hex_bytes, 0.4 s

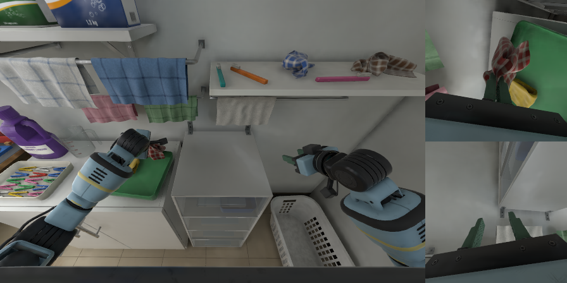R 290 384 338, -10 64 76, -93 20 -30, 51. L -303 457 465, -26 70 67, -10 67 -74, 4. Base. Head 0 43. Camera 1398, 0 68 73, 100 0 0

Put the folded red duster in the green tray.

8008008008008008008938278B788384980D7DEFFE800800800800800
